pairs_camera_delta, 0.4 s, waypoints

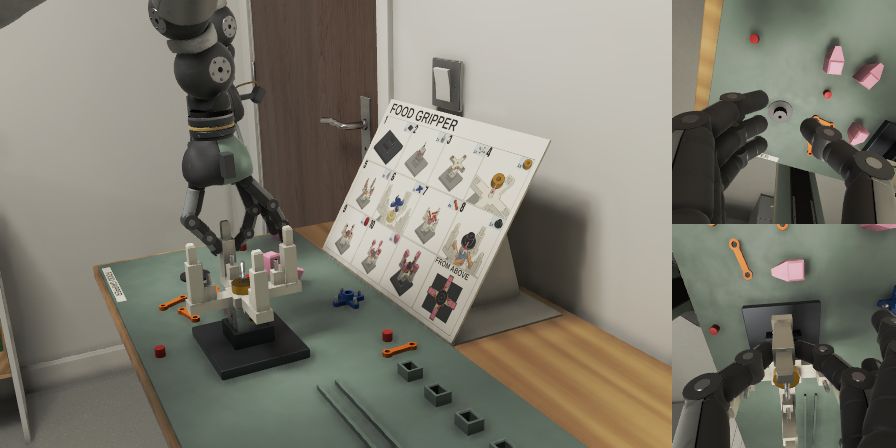R -150 23 1004, 7 95 31, 89 -20 40, 11, tips 0 -16 144, 23 78 145, 0 13 146, -23 78 145. L -186 -88 1217, 3 94 33, 66 23 -72, 28, tips 0 24 145, 23 -22 146, 0 -22 146, -23 -21 146. Base. Camera 479, -4 -95 -32

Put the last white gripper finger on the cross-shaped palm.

R: position x=+0 y=+0 z=+0 grip=+2 thumb thumb_x=+0 thumb_y=-1 thumb_z=+0 index index_x=+0 index_y=+0 index_z=+0 middle middle_x=+0 middle_y=+1 middle_z=+0 ring ring_x=+0 ring_y=+0 ring_z=+0 | L: position x=+0 y=+0 z=+0 grip=+1 thumb thumb_x=+0 thumb_y=+0 thumb_z=+0 index index_x=+0 index_y=+0 index_z=+0 middle middle_x=+0 middle_y=+0 middle_z=+0 ring ring_x=+0 ring_y=+0 ring_z=+0 | base forward=+0 left=+0 turn_left=+0.0
